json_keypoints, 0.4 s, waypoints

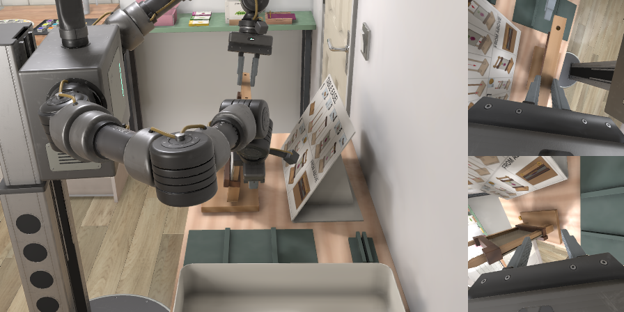R 453 -168 170, 4 64 -76, -5 -76 -65, 60. L 458 50 315, -15 -34 -93, -99 6 14, 22. Base. Camera 349 -1348 840, 4 88 -47, 100 -7 -3
{"right": {"points": [447.8, -245.1, 261.3, 454.6, -137.4, 195.3, 451.0, -198.2, 143.9]}, "left": {"points": [475.7, 90.7, 425.9, 436.9, 51.1, 317.4, 478.2, 48.5, 311.7]}, "base": [0.0, 0.0, 0.000]}

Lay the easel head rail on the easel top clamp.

{"right": {"points": [448.1, -245.2, 261.1, 454.8, -137.5, 195.1, 451.2, -198.3, 143.7]}, "left": {"points": [474.5, 88.0, 413.5, 445.9, 50.5, 302.8, 465.6, 49.2, 299.9]}, "base": [-0.1, 0.0, 0.000]}
